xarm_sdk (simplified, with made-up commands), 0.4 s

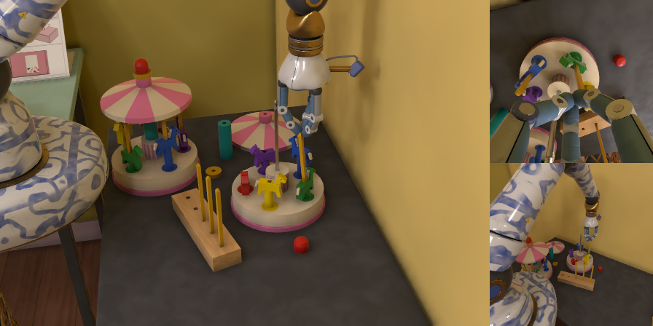R 596 9 191, -2 -2 -100, -68 -73 2, 0, tips 0 -4 146, 8 4 148, -8 4 148. Base. Camera 339 -945 759, 12 83 -55, 98 -18 -4
arm.set_servo_cartesian([595.6, 8.6, 191.4, 178.7, 0.1, -42.8])
arm.set_gripper_position(0)
arm.move_thumb(0.0, -4.4, 146.2)
arm.move_index(8.2, 4.5, 147.6)
arm.move_middle(-8.1, 3.8, 148.2)
base.move(0.0, 0.0, 0.0)

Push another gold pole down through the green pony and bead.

arm.set_servo_cartesian([586.5, -3.6, 207.2, 179.7, 0.0, -42.8])
arm.move_thumb(0.0, -1.9, 144.4)
arm.move_index(2.7, 1.9, 144.4)
arm.move_middle(-0.6, 1.2, 144.3)
base.move(-0.1, 0.0, 0.0)
